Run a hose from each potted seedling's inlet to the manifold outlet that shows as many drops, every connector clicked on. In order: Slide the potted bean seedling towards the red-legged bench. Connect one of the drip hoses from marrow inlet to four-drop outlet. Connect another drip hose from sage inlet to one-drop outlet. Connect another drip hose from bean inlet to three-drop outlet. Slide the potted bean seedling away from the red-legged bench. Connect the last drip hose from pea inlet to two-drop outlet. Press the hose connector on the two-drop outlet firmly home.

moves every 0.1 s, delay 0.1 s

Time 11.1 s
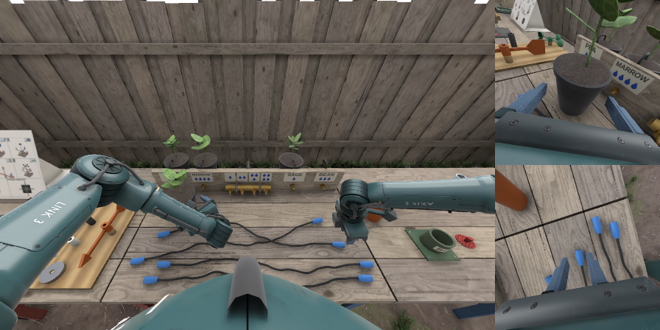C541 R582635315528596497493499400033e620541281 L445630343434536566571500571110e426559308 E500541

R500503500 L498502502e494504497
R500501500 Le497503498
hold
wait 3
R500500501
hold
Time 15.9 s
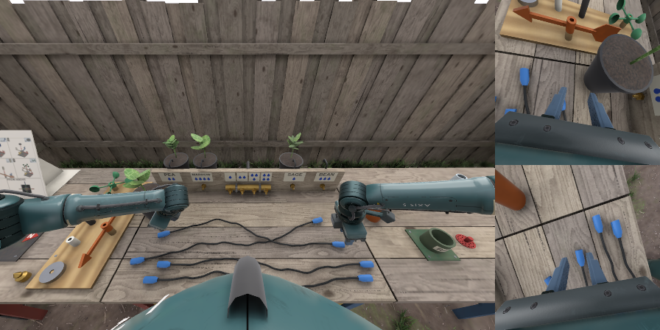C541 R582636316527596498493500400033e620541282 L421631330444581516510487599037e390563287 E500541

L501504485494475479500
L500508490495476480500
L501509494497484486500
L501508498498492493500
L500506499
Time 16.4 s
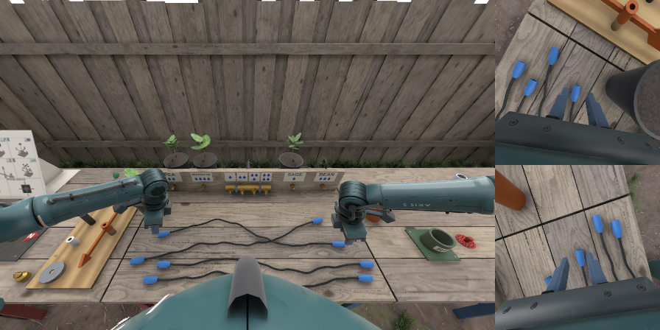C541 R582636316527596498493500400033e620541282 L422634324472596492470499595033e384563279 E500541

L500503500500499499500
L500501500
hold
hold
R500511499 L500511501
R499523499e496514504 L500522501
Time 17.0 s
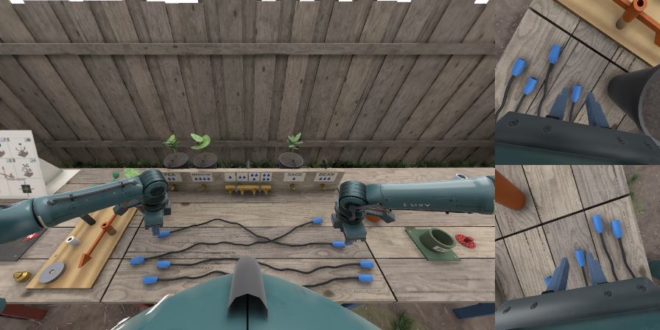C541 R582636316527596498493500400033e620542282 L422636324474596491468500595033e384564279 E500541

R499530499e495520504 L500529501
R499529499e493520505 L500528501500501500500
R500523499 L500522500
R500514500 L500513500
R500506500 L500506500
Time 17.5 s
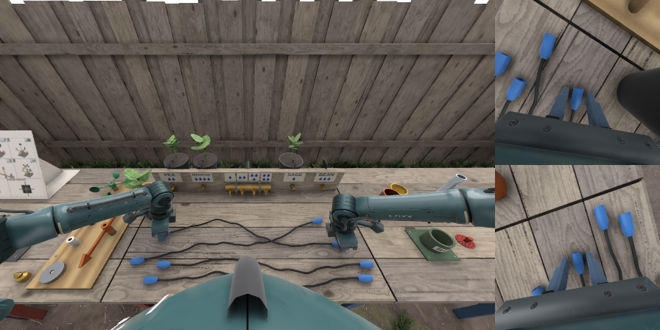C541 R582649315528596498493500400033e617550284 L422648325474596491469500595033e387568280 E500541

hold
hold
R500500500500500500467 L500501500500500500467
hold
hold
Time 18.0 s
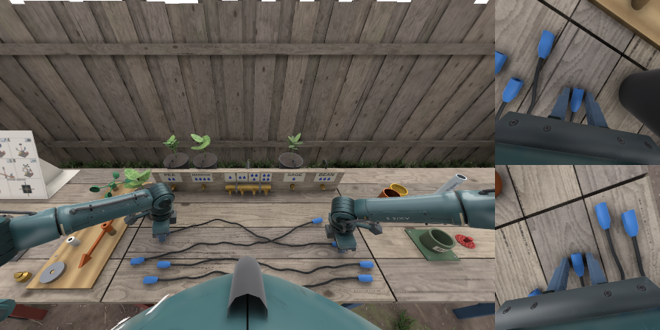C541 R582651315527596498493500400028e617551285 L422650325474596492469500595025e387569280 E500541

hold
hold
hold
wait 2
R500490501500499500500 L500491499500502500500
R499479501500496500500 L502481499500506500500
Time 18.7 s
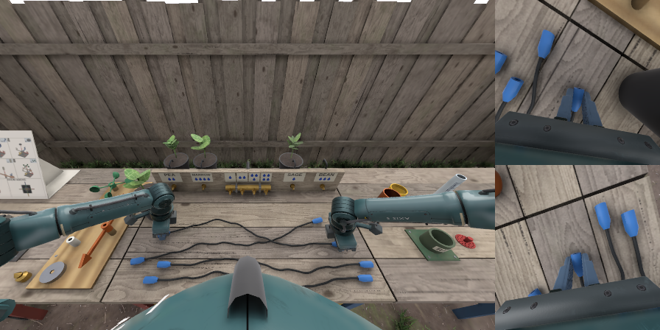C541 R582649315527596498493500400018e617550284 L422649324473596492470500595018e386569279 E500541

R494470504500489500500 L506475500500514501500e495487502
R487468507499481500500 L511475500500522502500e496487503
R475476513499476500500 L515479504501527501500e500491505
R465486518500475500500 L519483509501527501500e504494508
R460493521500475499500 L521489515500527500500e508496512
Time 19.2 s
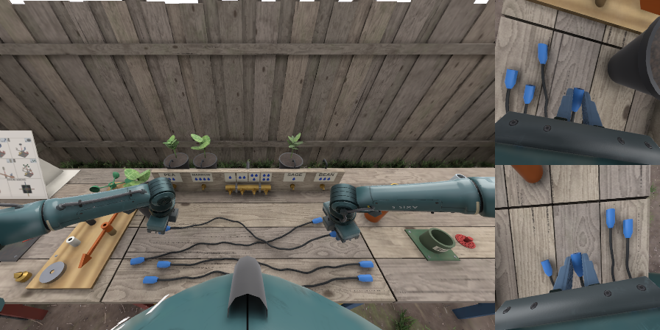C541 R572636320527596507527500404018e615544288 L428637326470595504509498600018e386563282 E500541

R459496522500475500500 L522493518499527500500
R459498521500475500500 L521497520500527500500
R458498521500475500500 L521498520500527500500
R457498521500475500500e469498522 L521499520500527500500
R458498521500475501500e470498519 L521499521500527500500
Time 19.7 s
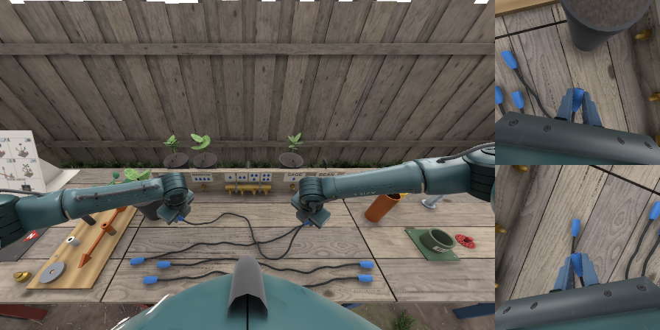C541 R552635330522596518564499423018e603544298 L439634335475595516551499586018e390563287 E500541

R459498521500475501500e472498516 L521498521500527500500
R458499521500474501500 L520498522500527500500
R458498520500475500500 L519499521499527500500
R458499520500475500500 L519500522499528500500
R460502522500475500500 L518503523499528500500e510496510
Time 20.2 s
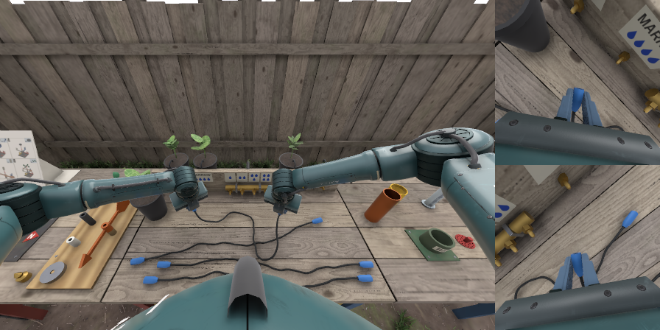C541 R527634343510596526594499465018e584544308 L451634348486595527589500545018e397562294 E500541

R466508523500476501500 L514508523500527500500e510497509
R478515521500479501500 L508513523500527499500
R491518519501483500500 L502517520499525499500
R498515514501490500500 L500515515499517500500
R500508510500496500500 L500509510500508500500
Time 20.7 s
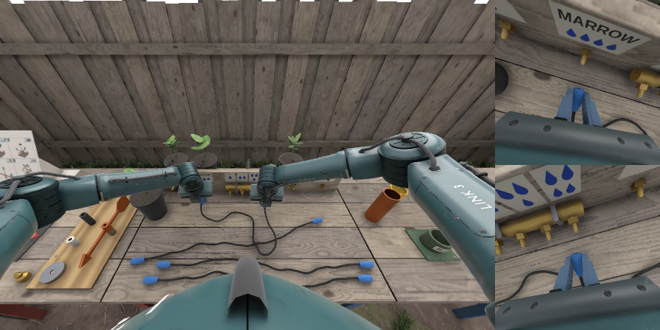C541 R517641353501596529600500498018e575549310 L454641359499596529600500503018e401562297 E500541

R500504505 L500504506501503500500
R500502502500499500500
L500500501
hold
hold
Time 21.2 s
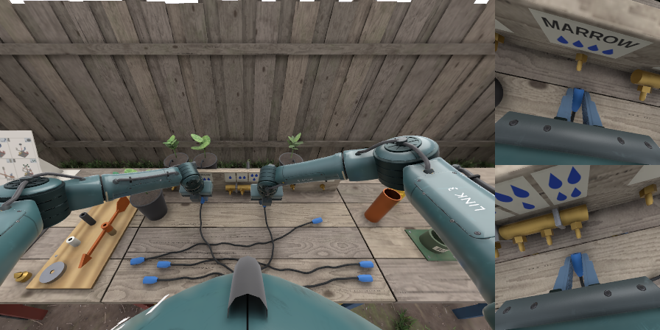C541 R517642354500596529600500500018e575550311 L454642361500595530600500500018e402563297 E500541

hold
R505499505 L496498506499501500500
R509499509499499500500 L494496511
R508500511 L495496513498501500500
R504500510 L497498512
R501500509 L498499511
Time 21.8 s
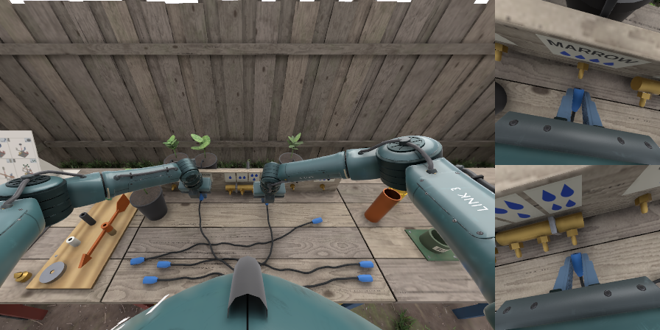C541 R520642358500596528600500501018e576550310 L453641364500596528600500499018e403562298 E500541

R500500509 L500500509
R500500508 L500500509
R500500508 L500500508
L500500505
hold
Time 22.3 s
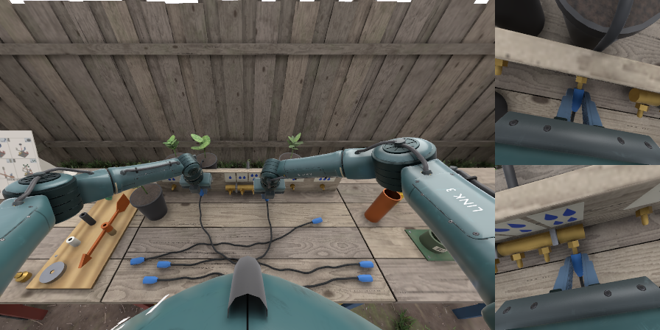C541 R520642362500596528600500501018e574551311 L452640369500596528600500499018e406562300 E500541

hold
R500500507 L500500507501500500500
R500499511501500500500 L500500511502500500500
R500499515502499500500 L500500514
R500499517503500501500 L500500516503500500500
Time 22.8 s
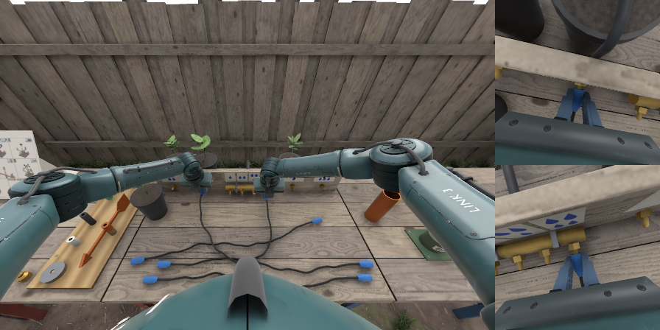C541 R520642364500596527600499501018e573552311 L452640371500596528600501499018e408563301 E500541

R500499519504500501500 L500500518
R500499521 L500500519
R500499521
hold
R500499512 L500500512
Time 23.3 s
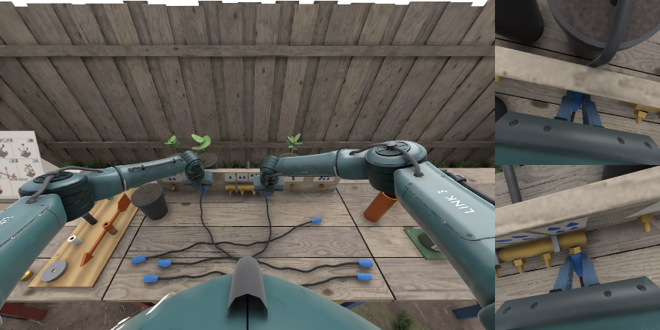C541 R520642367500596527600499502018e571552313 L452641374499596527600501499018e410564303 E500541

R500499506503500501500 L500500506503501499500e496494501
R500499502501500500500 L500500502502501499500e495495500
R500499498 L500500498500500500500
R500499497500500500500 L500500498500500500500
L500500498
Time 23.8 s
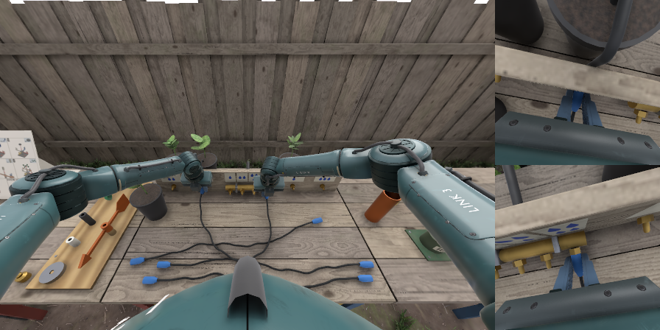C541 R520642364500596528600500502018e573551311 L452640371500596528600501499018e408562301 E500541

hold
hold
R500499499500500500500 B500500500
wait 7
R500500500500500500515 L500500498499500500515
hold
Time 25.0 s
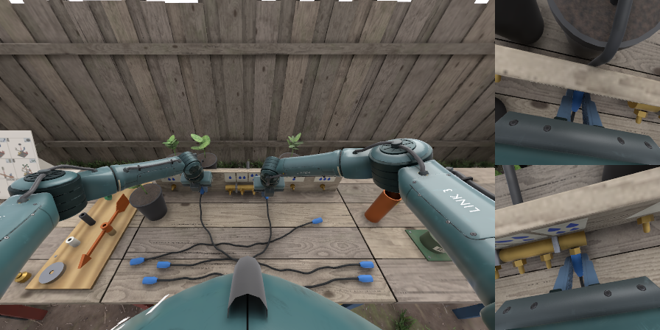C541 R520642364500596528600500502018e573551310 L452640371500596528600500499018e408562301 E500541

hold
hold
R500498499 L500498498
R500492495 L500489494
R501485490500501500500 L499480489501498500500
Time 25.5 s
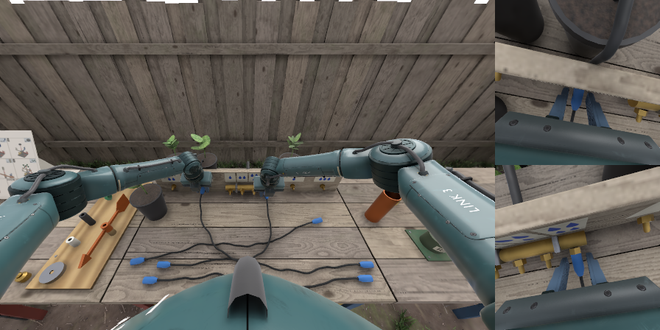C541 R520642364500596528600500502033e573551311 L452640371500596527600500499033e408562301 E500541

R504479486500506500500 L494474480501489500500
R509476484500511500500 L488475471500479500500
R520481483500518500500 L480484464500472500500
R531488483500523500500 L473493459500469500500
R537495484500526500500 L469499457499468500500e475497479
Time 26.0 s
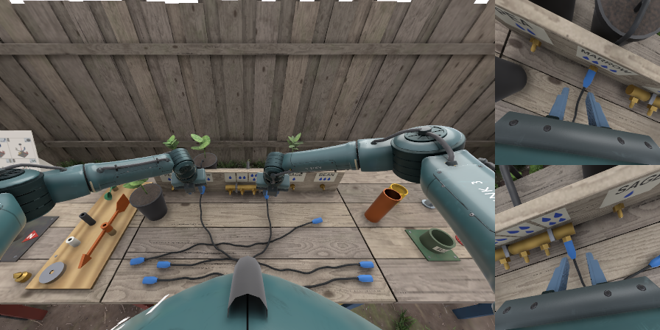C541 R526631356505596528598500481033e583542309 L446629356491596527595500531033e394557293 E500541

R539499484500527500500 L469500457499467500500e476496478
R540500485500527500500 L469500456500467500500e477498476
R541500484500526500500 L469500455500467500500e478499474
R540500484500526500500 L469500455500467500500e479498473
R540500484500526500500 L470500456499467500500e480498472
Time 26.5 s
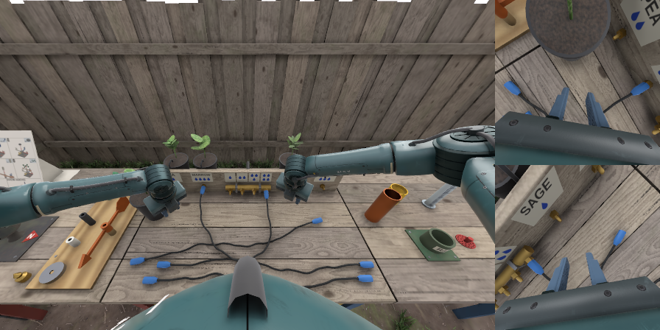C541 R545630349516596523581501441033e594541304 L431629335479596519565499576033e383556282 E500541

R539501484500526500500 L470501455499467500500e481495471
R538501485500526500500 L471500455500467501500
R535504486499524500500 L471501456500468501500
R529507488499521500500 L474504460500470500500
R517512492500517499500 L481510470499475500500
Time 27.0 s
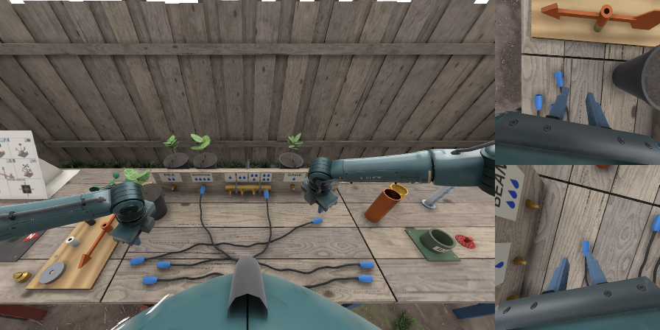C541 R567631340525596511541500409033e608542295 L413629309472596502505499600033e371552262 E500541

R507514497500512499500 L489514482499481500500
R501512500500506500500 L495514492500489500500
R500508500 L498510498500495500500
L500505500
R500502500 L500502500
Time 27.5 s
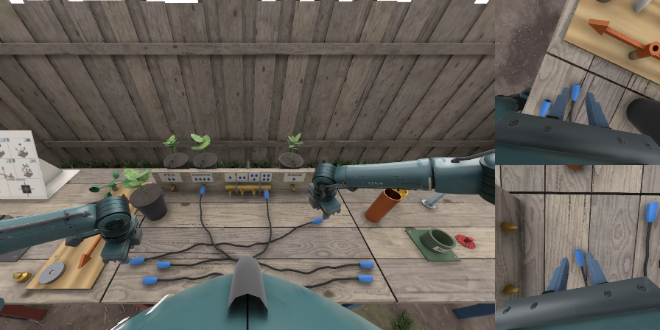C541 R571637338526596508527500404033e607545295 L409635302473596495481500598033e371553260 E500541

L500501500500500500500
L500501500
hold
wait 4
R500500499
hold
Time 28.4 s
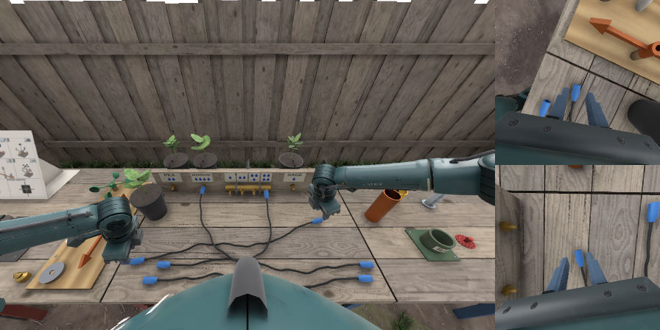C541 R570637338526596508527500404033e607545295 L409635302473596495480500598033e371553260 E500541

hold
R500502500 L500502500
R499511500 L500511500
R499521500 L499521500
R500527500499499499500 L499527500
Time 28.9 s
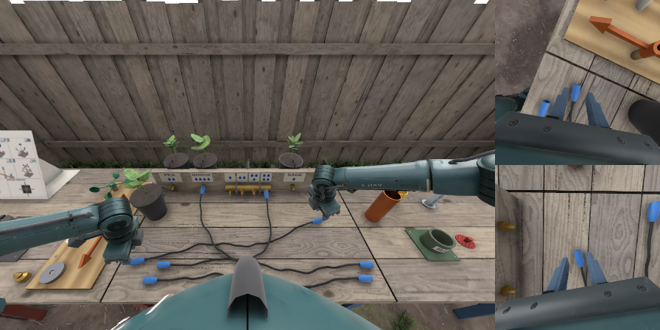C541 R570639338526596508527500404033e607546295 L409637302473596495480500598033e371554261 E500541

R500527500 L499528500
R500520500 L500522500
R500512500 L500513500
R500506500 L501506500
hold
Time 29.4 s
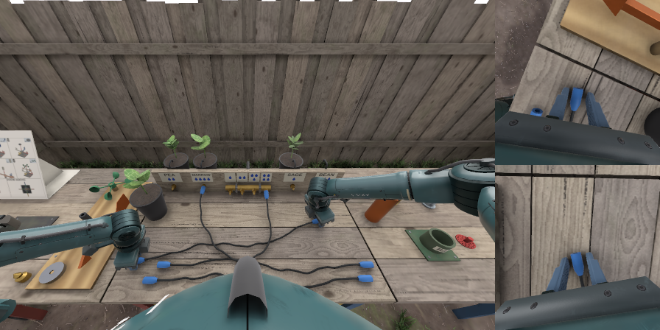C541 R570651338527596507528499404033e603552297 L409649303473596494480500598033e374559263 E500541

hold
R500500500500500500467 L499500500500500500467
hold
hold
L500500499
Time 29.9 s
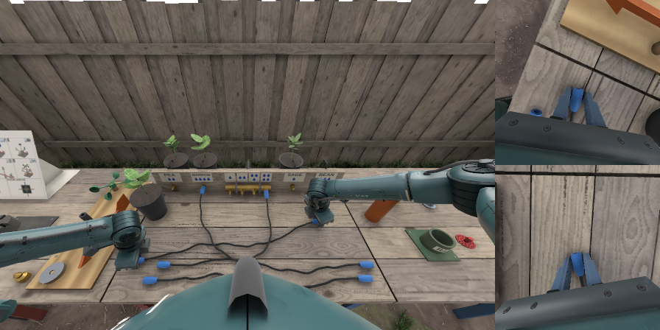C541 R570651338527596507528499404019e603552297 L409650303473596495480500598021e374559263 E500541

hold
hold
hold
hold
R500493500 L500489501500502501500e498493500
R500486501500499500500 L502477502500505500500e496488498
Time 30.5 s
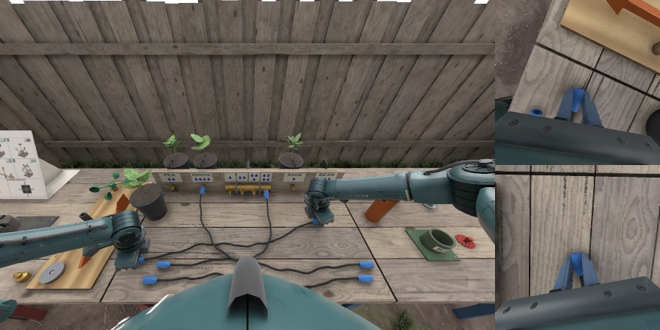C541 R570650338527596507528499404018e603552297 L409648302473596495481500598018e373558263 E500541

R499481502500493500500 L508467506500512500500e496487499
R498480502500486500500e506485498 L517466511500519500500
R495480504500482500500e505484498 L530475519500524500500
R493482506500481500500e503487499 L541488525500526500500
R489485508500480500500e499489502 L547496529500528500500
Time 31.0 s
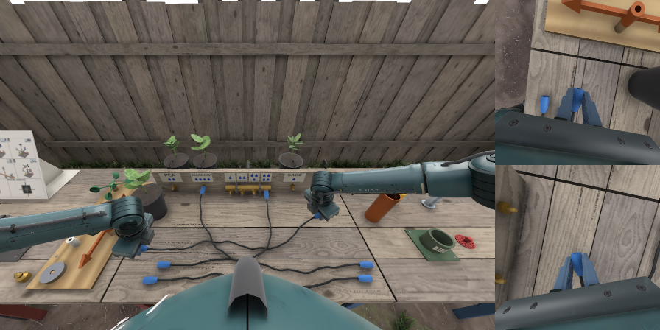C541 R569641340525596513548500412018e606547296 L418635308472596504512500599018e374555266 E500541

R486488509500480500500 L547498529500528500500
R483490511500480501500 L548498529500527500500
R481494512500481501500 L548499529500527499500
R481497513500481500500 L548499529500527499500
R481497512500480500500 L548499528501527499500e532502530
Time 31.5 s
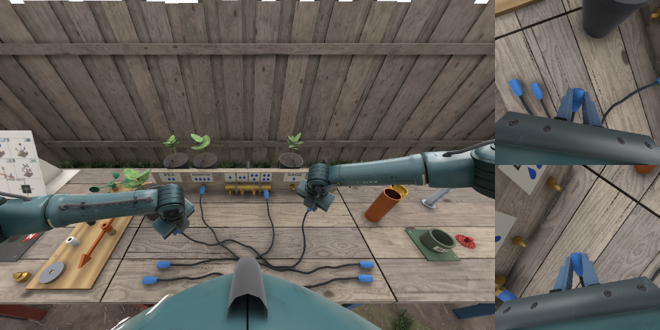C541 R559635346517596522579500438018e603542298 L446633325478596518563500578018e391561288 E500541

R481498512500480500500 L549499528501527500500e532500528
R482499512500481500500 L549499528500527500500e534500526
R482501513500481500500 L548499527500527499500e534499523
R483503515500480501500 L548499527500527499500
R487507514500480501500 L546501528500527499500
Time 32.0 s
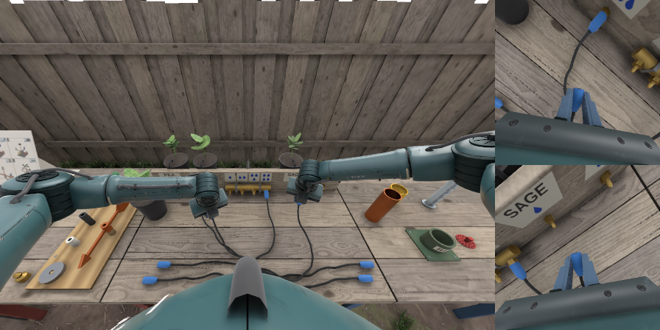C541 R550635352509596527594500467018e599541301 L470633338488596526591500542018e405561300 E500541

R492512514500481500500 L541505528500526500500
R496514513501482500500 L527513526501522500500
R498513512501485500500 L513519522501518499500
R499509509500491500500 L504517516500511499500
R499505506 L501511510500505500500
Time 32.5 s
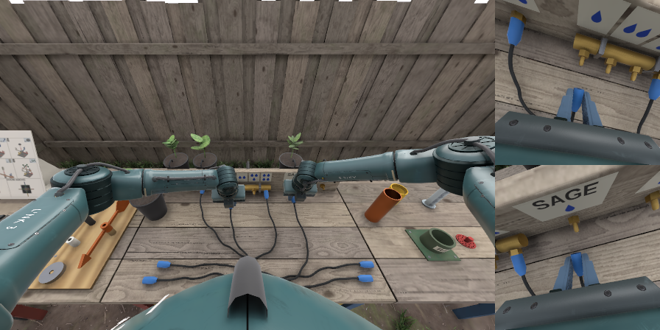C541 R547641359500596529600500499018e595546303 L485639352500596529600500502018e420564306 E500541

R500502504 L500505506
L499502503500501500500
hold
R500500500 L499501501
hold
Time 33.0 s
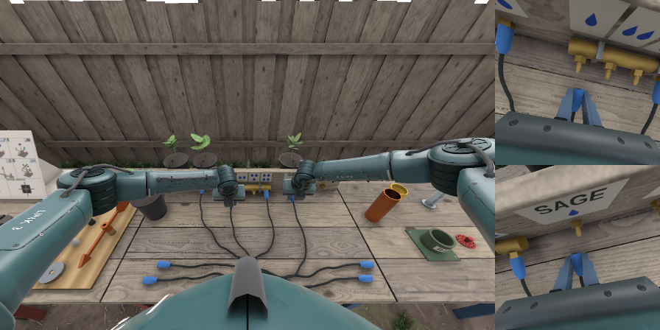C541 R547642360500596529600500499018e594546304 L485641354500596529600500500018e421564306 E500541

L500500500
hold
hold
R505500505500499500500 L496499505
R510500510500498500500 L493498510499500500500
R509500512 L494498512e501494502
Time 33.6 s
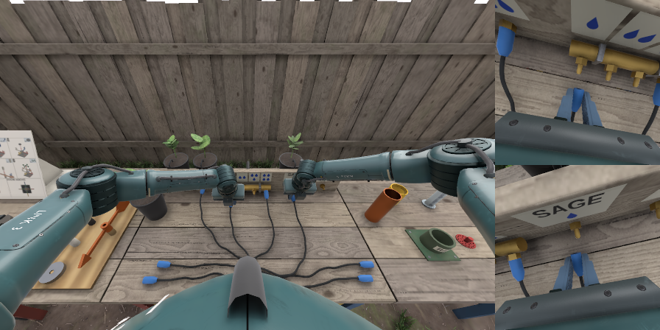C541 R549642362500596529600500501018e595546303 L484640356500596528600500500018e421564306 E500541

R505500511500499500500 L497499510
R502500510500499500500 L499499509
R501500509 L500499509
R500500509 L501499509
R500500509 L500500508
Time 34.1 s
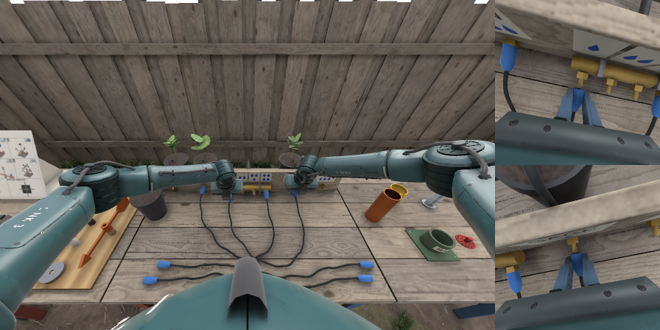C541 R551642368499596529600500502018e593548304 L483640361500596528600500500018e423563307 E500541

L500500505
hold
R500500502
hold
L500499502
R500500506 L500499506
R500500511501500500500 L500499510501500500500
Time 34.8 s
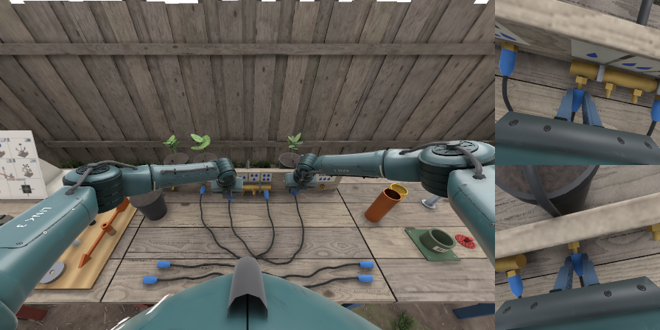C541 R551642369500596529600500502018e592548305 L483640363500596527600500500018e424563307 E500541

R500500514502500500500 L500499514502500500500
R500500516 L500499515503500500500
R500500518503500501500 L500499517
R500500518504500501500 L500499519
R500500518 L500499517
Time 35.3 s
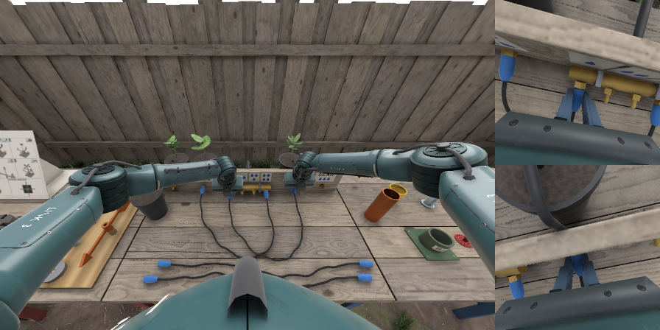C541 R551642373500596528600500502018e590550307 L483640367500596527600500500018e427564309 E500541

R500500517 L500499515
R500500512503500501500 L500499510
R500500507502500501500 L500499505
R500500502501500500500 L500499500501500500500
R500500498 L500499497500500500500
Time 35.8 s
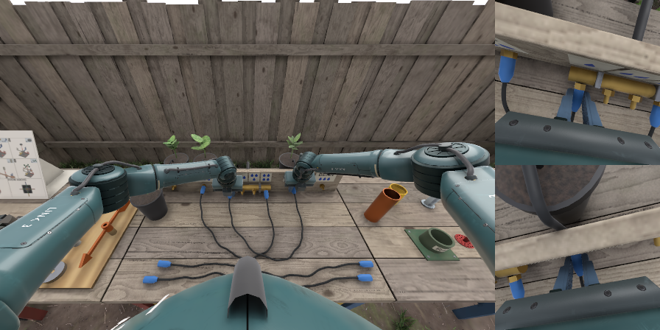C541 R551642372500596529600500501018e590549306 L483640366500596528600500500018e426564308 E500541

R500500498 L500499496
R500500498500499500500
hold
L500499496499500500500
hold
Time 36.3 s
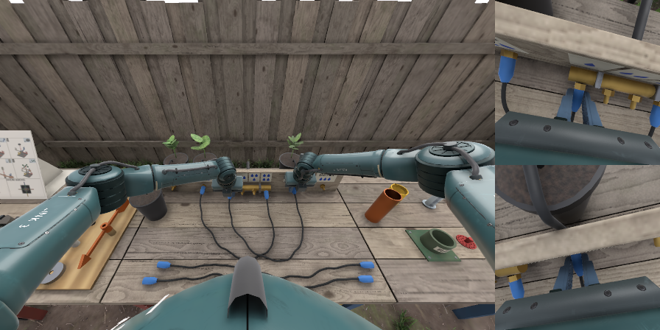C541 R551642371499596529600500502018e591549305 L483640365500596529600500500018e425564307 E500541

L500499499500500500500
hold
hold
hold
L500499499
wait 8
R500500497499500500515 L500500500500500500515
hold
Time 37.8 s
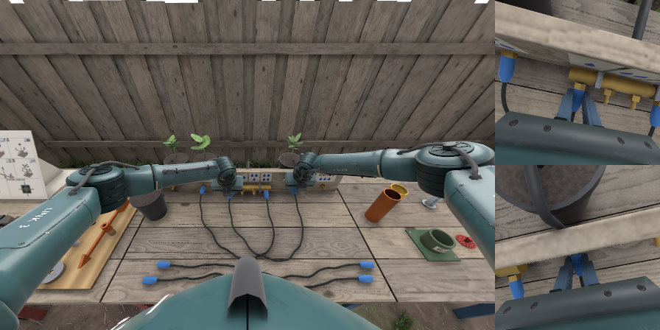C541 R551642371499596529600500502018e591549305 L483640365500596529600500500020e425564307 E500541

hold
hold
R500496498 L500495497
R500486493 L500486490499500500500
R503477485500505500500 L497477483499496500500
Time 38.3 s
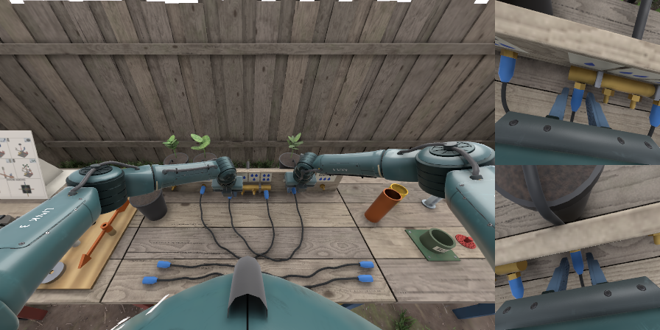C541 R551641369499596528600500502033e593547304 L483639364500596528600500500033e423563307 E500541

R509473475500514500500 L492473475499488500500
R517477467500521500500 L483477469500480500500
R526488460500526500500 L473487464500474500500
R531497456500528500500 L467496461500471500500e470498487
R533500455500529500500 L465500460500471501500
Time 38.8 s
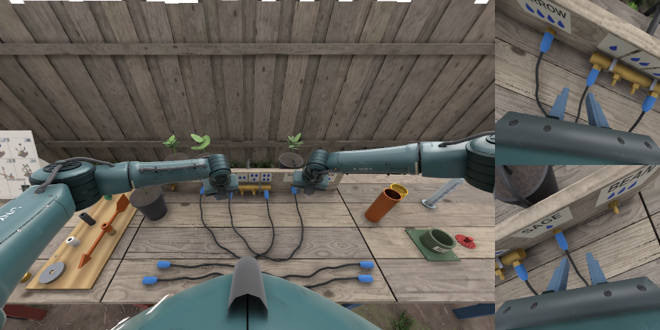C541 R558630356507596528597500475033e603539298 L476629351493596527597499526033e413560304 E500541

R533500456500529500500 L464500459499471501500
R533501455500529500500 L464501459499471500500
R532501455500529500500 L464501458500471500500
R532500454499529500500 L464500458500471501500e472501478
R532500454499529500500 L464500459499471501500e473499477
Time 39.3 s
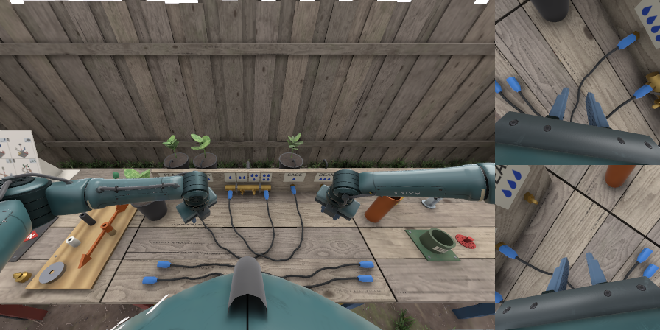C541 R577630329521596520567501425033e621540281 L455629326480596519566499575033e394561292 E500541

R532501455500529500500e524507461 L465500459499471500500e474499474
R531501455500529500500 L466501459500471500500e473498471
R531502455499529500500 L467501460500472500500
R526505461499526500500 L471505465499475501500
R519512472500521500500 L479511475499479501500
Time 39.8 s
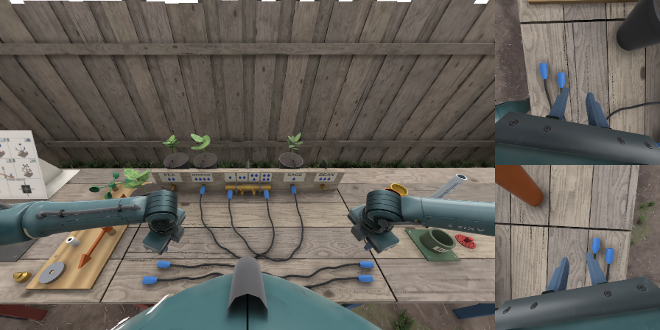C541 R592630307527596507524501403033e630542263 L438629307474596507524499597033e383560279 E500541

R511515483500515500500 L488514486500485500500
R505513493499508500500 L495512494500492500500
R501508499 L499509498
R500505501500501500500 L501505500
L501502501500500500500
